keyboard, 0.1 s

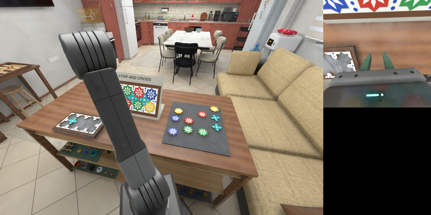R -287 554 579, -2 100 0, 98 2 -19, 34. Base. Camera 633, 0 64 77, 100 0 0

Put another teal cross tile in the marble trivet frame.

> d24 s2
